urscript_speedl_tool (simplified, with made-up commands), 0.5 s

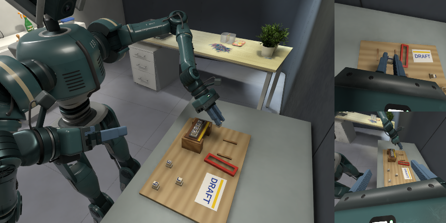R -163 332 357, 56 44 70, 82 -37 -43, 110. L 186 530 612, 55 69 -48, -63 -4 -78, 17. Base. Camera 675, -2 61 79, 100 4 0

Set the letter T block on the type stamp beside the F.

right: speedl(in_tool([0.000, 0.000, 0.000, 0.00, 0.00, 0.00]), a=5)
right: rq_move(0)
left: speedl(in_tool([-0.032, -0.008, -0.036, -0.53, -0.08, 0.47]), a=5)
left: rq_move(255)
set_base([0.000, 0.000, 0.000])
